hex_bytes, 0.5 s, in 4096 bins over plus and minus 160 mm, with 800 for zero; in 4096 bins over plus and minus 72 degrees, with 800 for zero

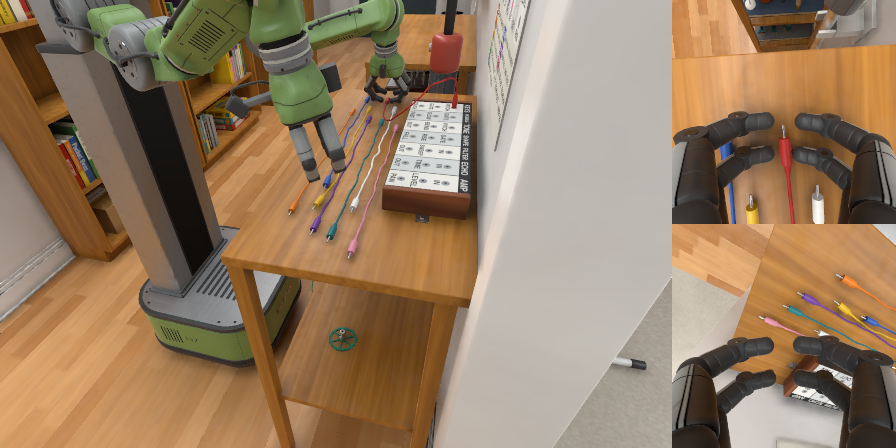R -30 277 487, 20 98 5, -24 -1 97, 16, tips 18 -16 130, 18 16 131, -18 16 130, -18 -16 131. L 137 418 1126, 11 95 29, 93 0 -36, 17, tips 18 17 131, 18 -17 130, -18 -17 131, -18 17 130. Base. Camera 1183, -3 61 79, 100 4 0

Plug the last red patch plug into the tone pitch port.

800800800800800800DF38008008008008008008008008008008008008428026C380587E801DD5800800800800800800800800800800800800800800800
